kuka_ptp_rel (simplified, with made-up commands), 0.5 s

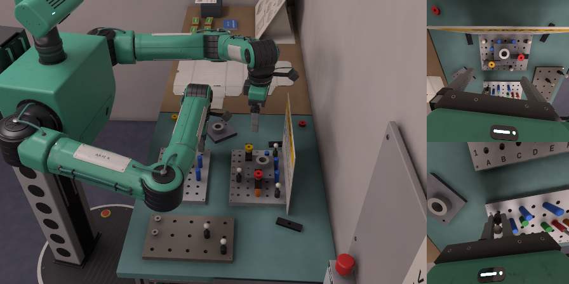R joints 82 6 -87 102 -98 94 -95, 459 95 916, 0 0 -100, 17 -99 0, 16. L joints 88 17 -64 79 82 -114 60, 651 70 1098, 0 0 -100, 0 -100 0, 110. Torso joints 605. Camera 790 -939 1886, -20 72 -66, 97 24 -3

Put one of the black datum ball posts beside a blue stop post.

R: PTP_REL {A1 -0.07, A2 0.15, A3 -0.13, A4 0.19, A5 -0.38, A6 -0.27, A7 -0.16}
R: GRIP(0.4)
